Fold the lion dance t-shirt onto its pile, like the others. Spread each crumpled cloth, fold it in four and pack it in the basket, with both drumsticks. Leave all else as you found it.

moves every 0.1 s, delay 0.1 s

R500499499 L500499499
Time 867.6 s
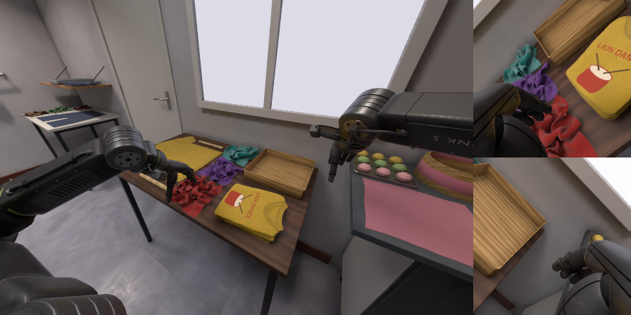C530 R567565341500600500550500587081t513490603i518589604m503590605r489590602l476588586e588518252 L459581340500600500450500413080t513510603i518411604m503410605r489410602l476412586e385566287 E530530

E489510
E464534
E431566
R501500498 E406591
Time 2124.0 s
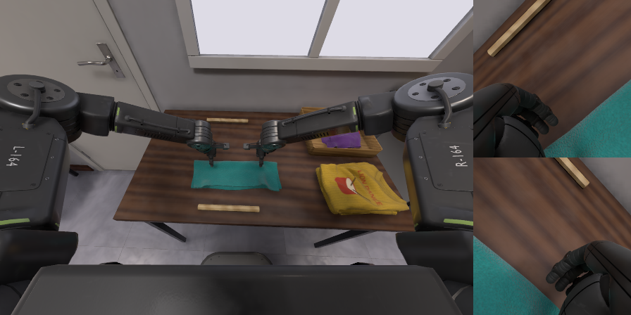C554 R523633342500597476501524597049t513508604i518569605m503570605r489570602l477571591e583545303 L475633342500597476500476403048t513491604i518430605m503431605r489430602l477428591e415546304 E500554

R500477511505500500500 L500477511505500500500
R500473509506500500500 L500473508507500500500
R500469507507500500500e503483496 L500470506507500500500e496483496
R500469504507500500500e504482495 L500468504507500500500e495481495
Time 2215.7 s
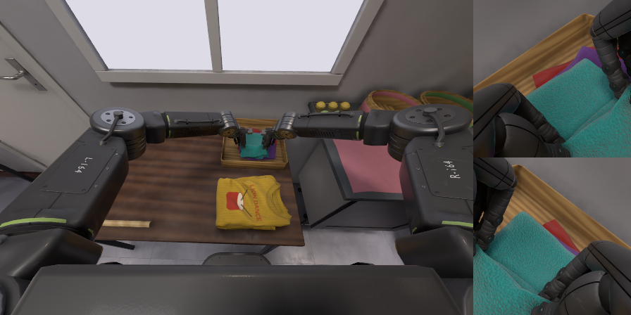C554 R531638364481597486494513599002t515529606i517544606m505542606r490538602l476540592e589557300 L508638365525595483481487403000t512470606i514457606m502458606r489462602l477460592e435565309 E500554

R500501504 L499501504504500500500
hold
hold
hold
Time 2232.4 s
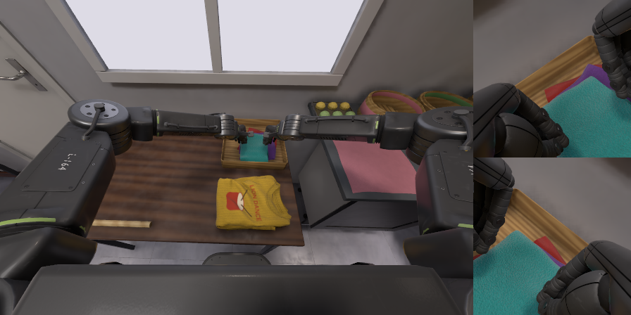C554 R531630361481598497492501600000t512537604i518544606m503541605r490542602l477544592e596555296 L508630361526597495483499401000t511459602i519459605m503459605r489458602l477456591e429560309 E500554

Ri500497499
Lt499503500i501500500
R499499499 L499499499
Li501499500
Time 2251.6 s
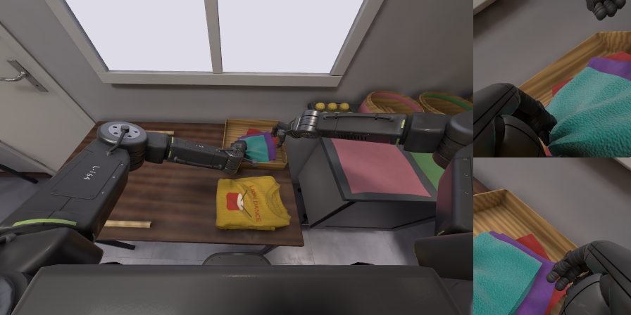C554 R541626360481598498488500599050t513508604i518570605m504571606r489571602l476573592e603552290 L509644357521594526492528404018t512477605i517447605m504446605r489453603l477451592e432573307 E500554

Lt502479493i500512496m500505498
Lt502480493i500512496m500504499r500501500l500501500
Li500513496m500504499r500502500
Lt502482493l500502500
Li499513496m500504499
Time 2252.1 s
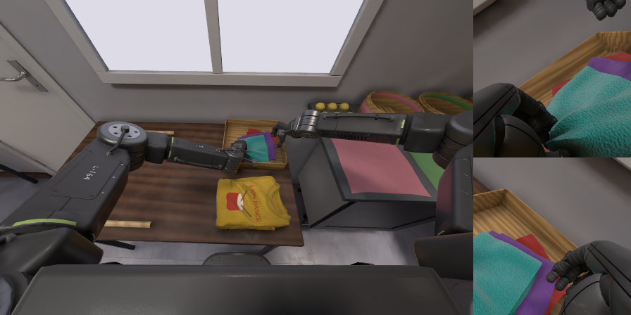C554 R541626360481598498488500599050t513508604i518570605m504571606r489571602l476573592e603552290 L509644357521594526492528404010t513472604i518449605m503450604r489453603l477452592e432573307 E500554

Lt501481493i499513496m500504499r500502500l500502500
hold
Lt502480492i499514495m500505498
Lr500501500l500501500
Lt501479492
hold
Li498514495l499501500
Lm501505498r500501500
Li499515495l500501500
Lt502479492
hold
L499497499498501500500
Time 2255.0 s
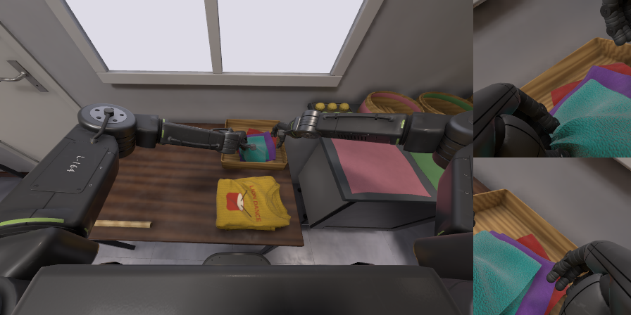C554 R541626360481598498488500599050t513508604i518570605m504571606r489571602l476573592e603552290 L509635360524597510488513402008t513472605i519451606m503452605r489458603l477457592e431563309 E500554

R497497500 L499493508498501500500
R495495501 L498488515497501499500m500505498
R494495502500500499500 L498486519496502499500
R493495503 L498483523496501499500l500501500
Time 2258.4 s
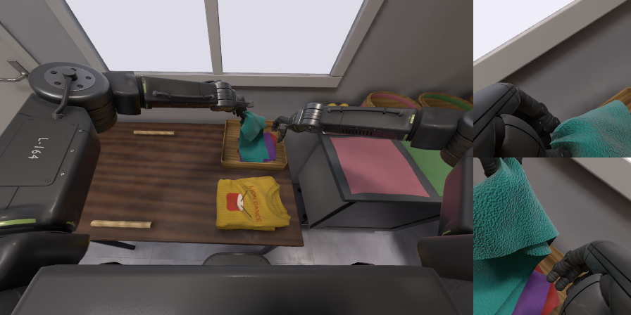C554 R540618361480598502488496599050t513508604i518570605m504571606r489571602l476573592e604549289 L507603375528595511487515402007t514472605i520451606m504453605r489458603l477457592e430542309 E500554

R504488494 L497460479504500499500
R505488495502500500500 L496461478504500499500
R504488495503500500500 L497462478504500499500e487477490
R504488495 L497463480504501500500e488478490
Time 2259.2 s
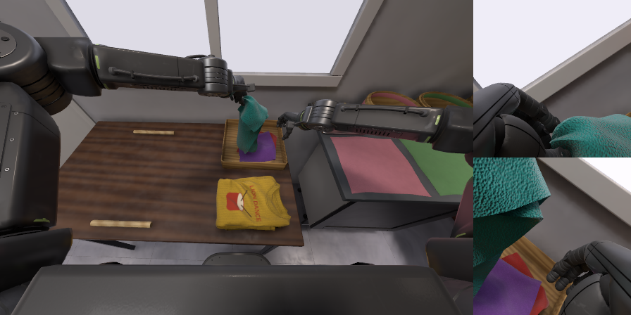C554 R543611359480598507488490599050t513508604i518570605m504571606r489571602l476573592e609547284 L505580364529594520487524404007t514472604i520450606m504453605r489459603l477457592e421528303 E500554

R502490496502500500500 L495470493502501499500e493487492
R501492496502500500500 L495473495502501499500e493488492
R501493496502500500500 L495477496
R500495497 L496484497502500500500
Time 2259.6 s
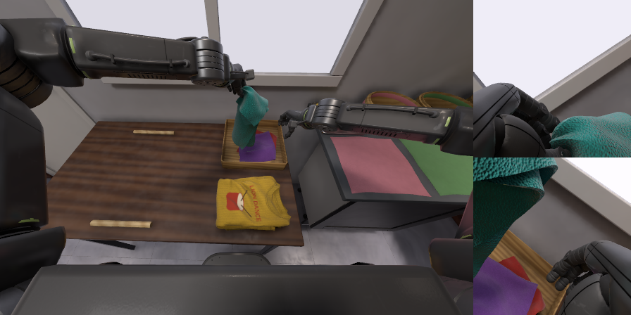C554 R544608358479597510488488598050t513508604i518570605m504571606r489571602l476573592e610546282 L504571362529593521486526404007t514472604i520450606m504453605r489459603l477457592e418524300 E500554

hold
hold
R500499499
hold
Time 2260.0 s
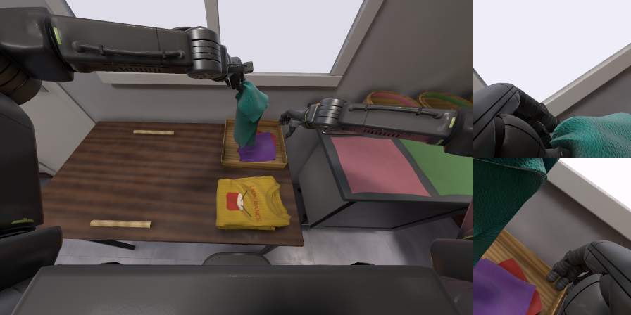C554 R544607357479597511488487598050t513508604i518570605m504571606r489571602l476573592e611546282 L503567362529593523487528405007t514471604i520450606m504453605r489459603l477457592e417522299 E500554

hold
hold
hold
hold
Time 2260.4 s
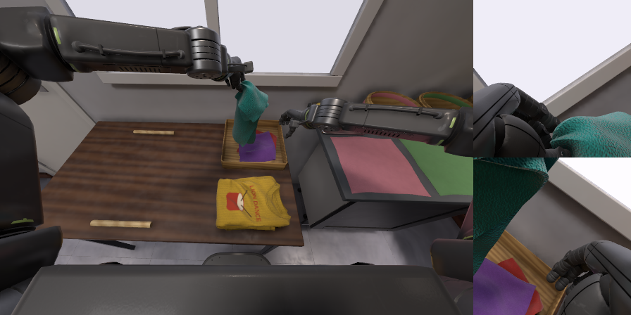C554 R544607357479597511488487598050t513508604i518570605m504571606r489571602l476573592e611546281 L503567362529593523487528405007t514471604i520450606m504453605r489459603l477457592e417522299 E500554

hold
hold
hold
hold
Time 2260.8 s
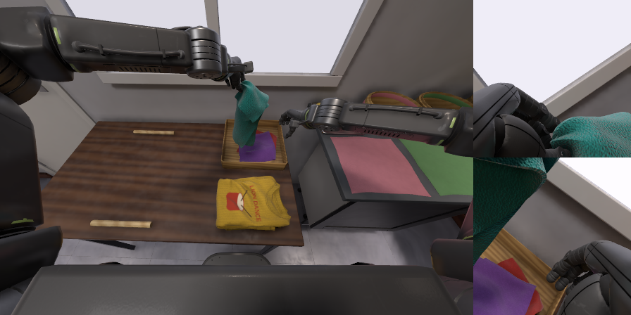C554 R544607357479597511488487598050t513508604i518570605m504571606r489571602l476573592e611546281 L503567362529593523487528405007t514471604i520450606m504453605r489459603l477457592e417522299 E500554

hold
hold
hold
hold
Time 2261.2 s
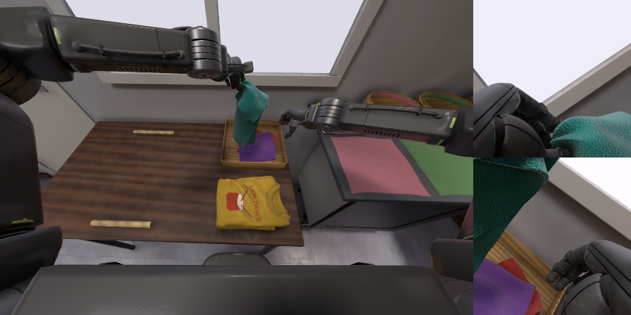C554 R544607357479597511488487598050t513508604i518570605m504571606r489571602l476573592e611546281 L503567362529593523487528405007t514471604i520450606m504453605r489459603l477457592e417522299 E500554

hold
hold
hold
B500501500
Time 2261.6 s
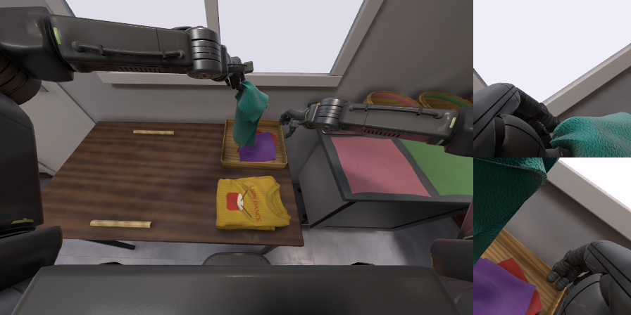C554 R544607357479597511488487598050t513508604i518570605m504571606r489571602l476573592e611546281 L503567362529593523487528405007t514471604i520450606m504453605r489459603l477457592e417522299 E500554

B496507500
B489518500
B481532500
B475543500
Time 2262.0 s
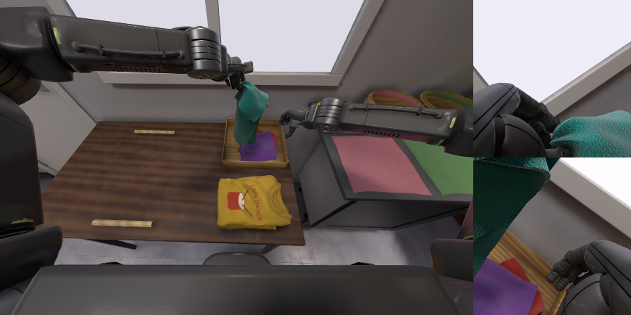C555 R544608357478597510488487598050t513508604i518570605m504571606r489571602l476573592e609546280 L502568362529593523486527405007t514471604i520450606m504453605r489459603l477457592e415522298 E500554

B471550500
B469553499
B470552499
B473545499
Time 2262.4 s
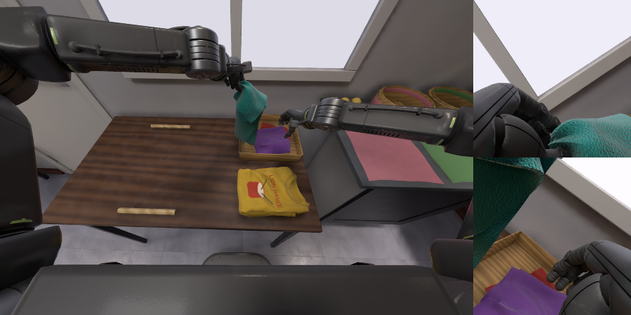C554 R544607357479597511488486598050t513508604i518570605m504571606r489571602l476573592e612546282 L502567362530593523487528405007t514471604i520450606m504453605r489459603l477457592e418522299 E500554

B479535500
B487523500
B493511500
B490504500
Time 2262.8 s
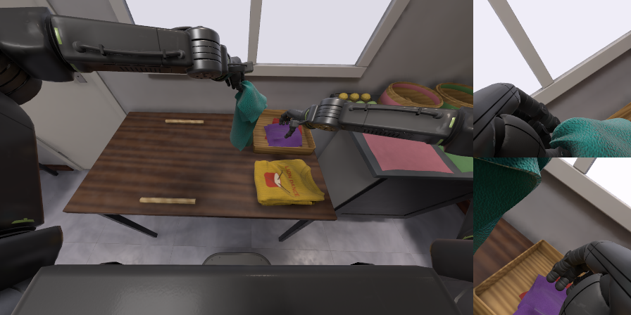C554 R545607358479597511488486598050t513508604i518570605m504571606r489571602l476573592e612546283 L503567363530593523487528405007t514471604i520450606m504453605r489459603l477457592e419522300 E500554

B479503500
B464507500
B451510500
B442512500
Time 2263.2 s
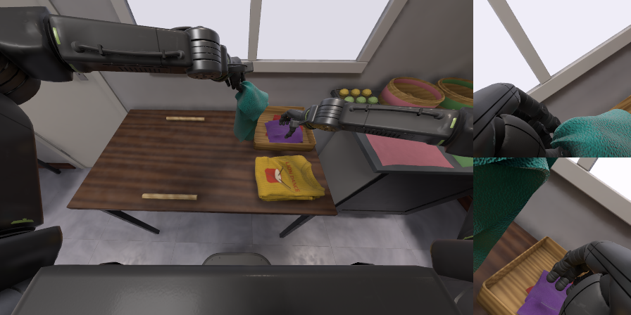C555 R544608356479597510488487598050t513508604i518570605m504571606r489571602l476573592e610546278 L502568361529593522487527405007t514471604i520450606m504453605r489459603l477457592e416521296 E500554

B438513500
B439513500
B444512499
B452510499
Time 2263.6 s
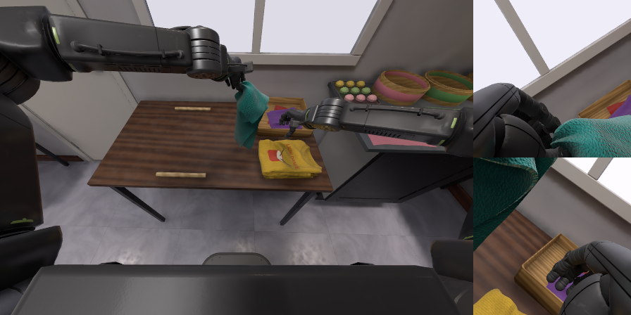C554 R545607357479597511488486598050t513508604i518570605m504571606r489571602l476573592e611546282 L503567362529593523486528405007t514471604i520450606m504453605r489459603l477457592e418522300 E500554

B463507500
B477504500
hold
hold
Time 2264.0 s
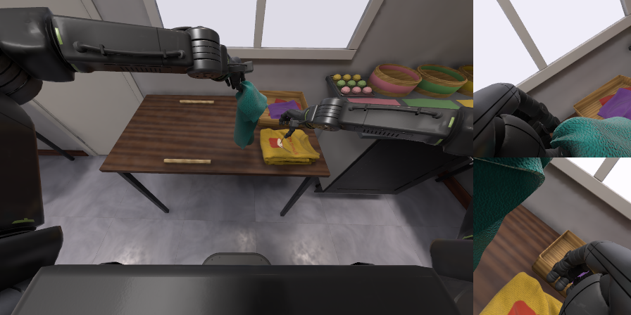C554 R545607358479597511488486598050t513508604i518570605m504571606r489571602l476573592e611546284 L503567363529593523487528405007t514471604i520450606m504453605r489459603l477457592e418522301 E500554

hold
hold
hold
hold
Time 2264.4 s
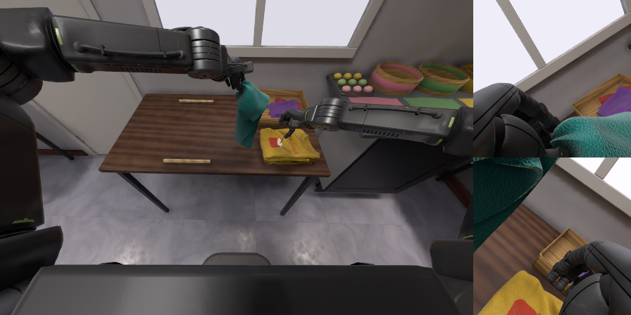C555 R544608357479597510488487598050t513508604i518570605m504571606r489571602l476573592e611546281 L503568362529593522487527405007t514471604i520450606m504453605r489459603l477457592e417522298 E500554

hold
hold
hold
L499499499
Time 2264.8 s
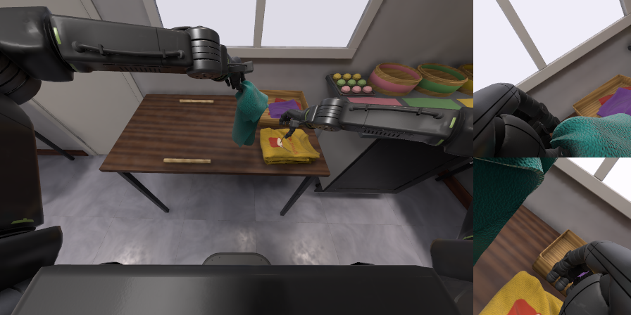C554 R544607357479597511488486598050t513508604i518570605m504571606r489571602l476573592e611546282 L503567362529593523487528405007t514471604i520450606m504453605r489459603l477457592e417522299 E500554

hold
hold
hold
hold
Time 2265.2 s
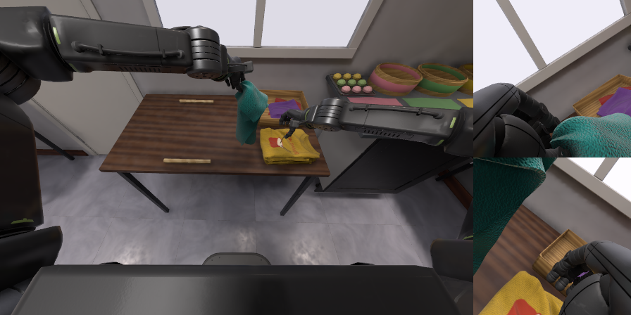C554 R544607357479597511488487598050t513508604i518570605m504571606r489571602l476573592e611546281 L503567362529593523487528405007t514471604i520450606m504453605r489459603l477457592e417522299 E500554

hold
hold
hold
hold
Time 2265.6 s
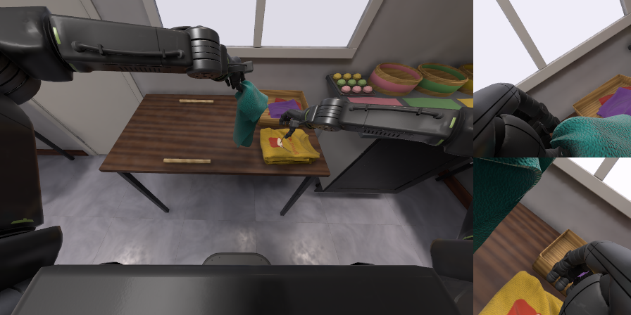C554 R544607357479597511488487598050t513508604i518570605m504571606r489571602l476573592e611546281 L503567362529593523487528405007t514471604i520450606m504453605r489459603l477457592e417522299 E500554

hold
hold
hold
hold
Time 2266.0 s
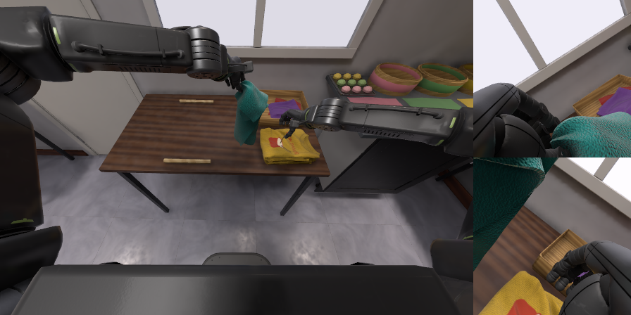C554 R544607357479597511488487598050t513508604i518570605m504571606r489571602l476573592e611546281 L503567362529593523487528405007t514471604i520450606m504453605r489459603l477457592e417522299 E500554

hold
hold
hold
hold
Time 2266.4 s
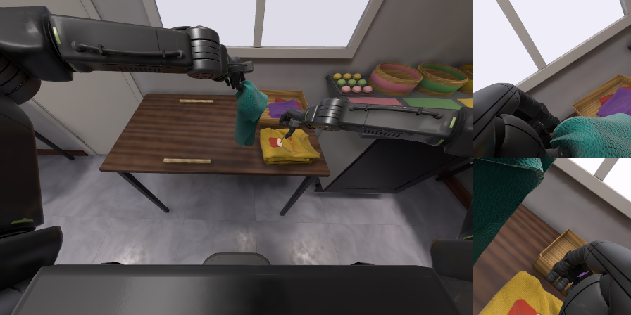C554 R544607357479597511488487598050t513508604i518570605m504571606r489571602l476573592e611546281 L503567362529593523487528405007t514471604i520450606m504453605r489459603l477457592e417522299 E500554

hold
hold
hold
hold
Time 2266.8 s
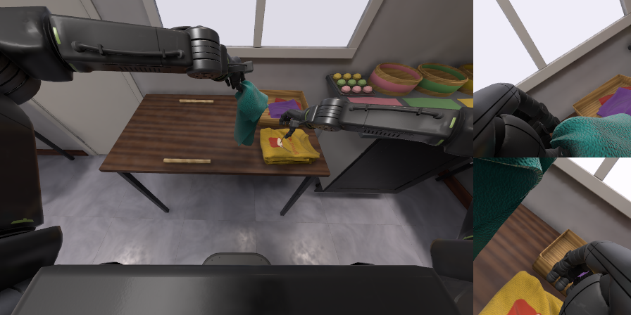C554 R544607357479597511488487598050t513508604i518570605m504571606r489571602l476573592e611546281 L503567362529593523487528405007t514471604i520450606m504453605r489459603l477457592e417522299 E500554

hold
hold
hold
hold
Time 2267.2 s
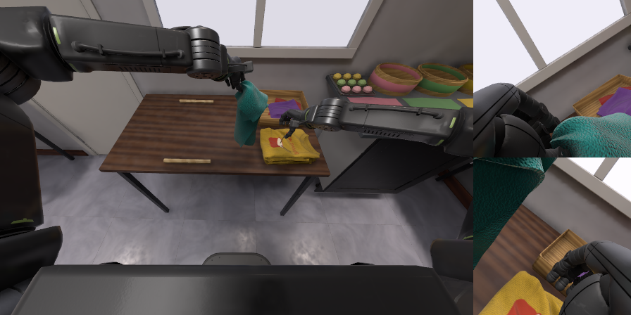C554 R544607357479597511488487598050t513508604i518570605m504571606r489571602l476573592e611546281 L503567362529593523487528405007t514471604i520450606m504453605r489459603l477457592e417522299 E500554

hold
hold
hold
hold
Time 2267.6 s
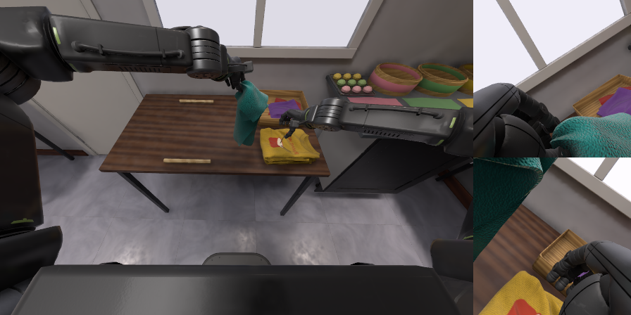C554 R544607357479597511488487598050t513508604i518570605m504571606r489571602l476573592e611546281 L503567362529593523487528405007t514471604i520450606m504453605r489459603l477457592e417522299 E500554

hold
hold
hold
hold
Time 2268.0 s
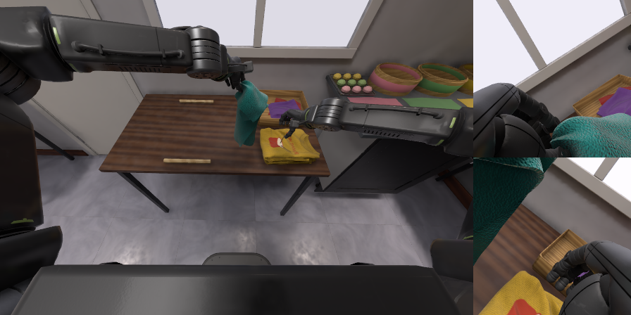C554 R544607357479597511488487598050t513508604i518570605m504571606r489571602l476573592e611546281 L503567362529593523487528405007t514471604i520450606m504453605r489459603l477457592e417522299 E500554

hold
hold
hold
hold
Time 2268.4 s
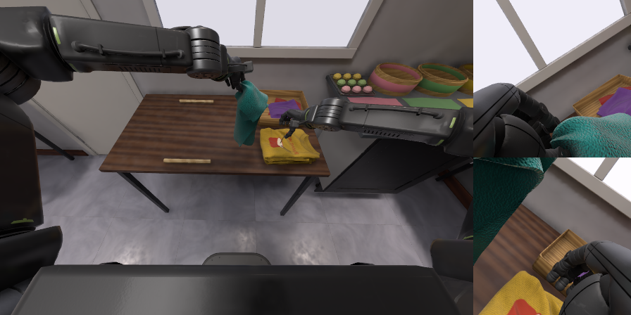C554 R544607357479597511488487598050t513508604i518570605m504571606r489571602l476573592e611546281 L503567362529593523487528405007t514471604i520450606m504453605r489459603l477457592e417522299 E500554

hold
hold
hold
hold
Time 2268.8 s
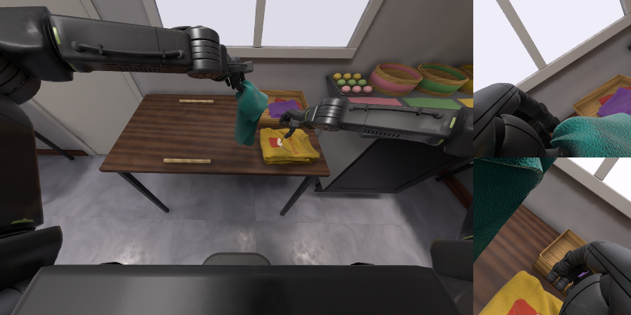C554 R544607357479597511488487598050t513508604i518570605m504571606r489571602l476573592e611546281 L503567362529593523487528405007t514471604i520450606m504453605r489459603l477457592e417522299 E500554

hold
hold
hold
hold
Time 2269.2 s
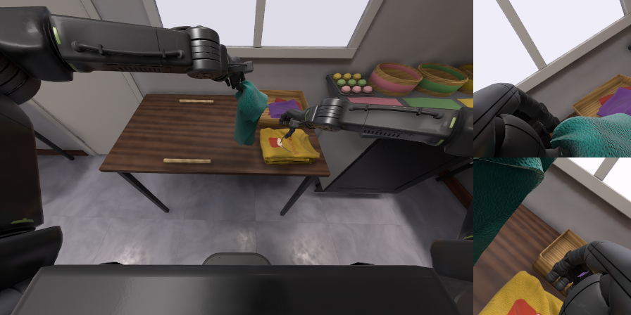C554 R544607357479597511488487598050t513508604i518570605m504571606r489571602l476573592e611546281 L503567362529593523487528405007t514471604i520450606m504453605r489459603l477457592e417522299 E500554

hold
R499499497 L499500492
R499499496 L499501485500500500500
R499499494 L499502478499500500500
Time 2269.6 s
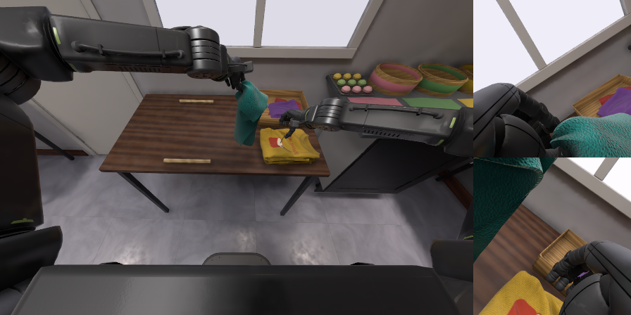C554 R544607357479597511488487598050t513508604i518570605m504571606r489571602l476573592e611546281 L503567362529593523487528405007t514471604i520450606m504453605r489459603l477457592e417522299 E500554

R499499493 L499504474
R499499492 L499506472498500500500
R500499492 L499508470498500500500
R500499492 L499511469497500500500e496498497
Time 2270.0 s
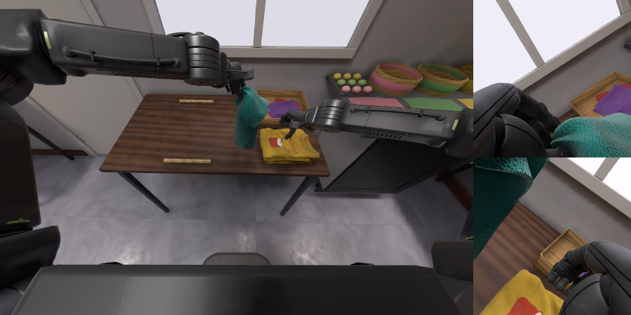C554 R544607356479597511488486598050t513508604i518570605m504571606r489571602l476573592e612546281 L503568355529593522487527405007t514471604i520450606m504453605r489459603l477457592e415522298 E500554

R500499491501500500500 L498514468496500500500
R499499491 L498518467496500501500
R499500490 L498522465496500501500
R499500490 L498527466496500501500
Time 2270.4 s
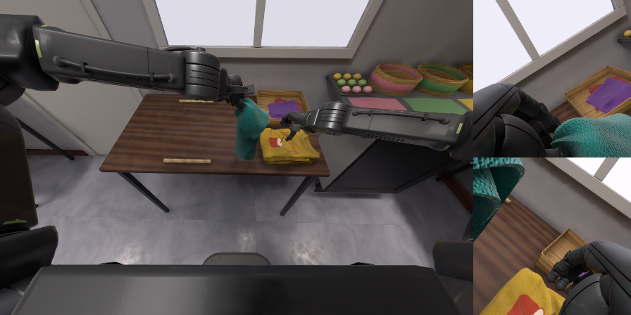C554 R544607353479597511488486598050t513508604i518570605m504571606r489571602l476573592e613547279 L502572346529594519487524404007t514472604i520450606m504453605r489459603l477457592e414522297 E500554

R499500490 L498532469495500501500
R499499490501500500500 L498537476495500501500e502515507
R498499490 L498541484495500501500e503518509
R498499489 L498545490495500500500e504522510
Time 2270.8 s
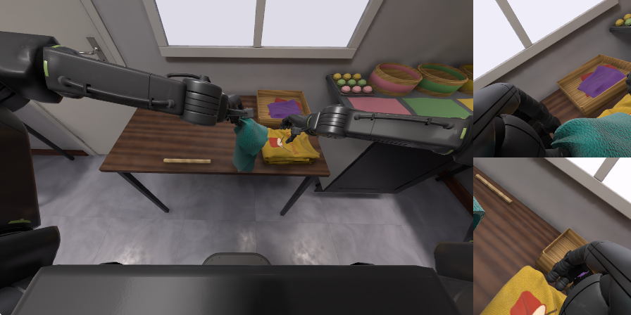C554 R544607351479597512488486598050t513508604i518570605m504571606r489571602l476573592e614547278 L502580338528595516487520403007t514472604i520450606m504453605r489459603l477457592e413525298 E500554

R499500490501500500500 L498545496496500500500
R499500489 L496540505
R499500490502500500500 L494532516
R498500489 L492524530
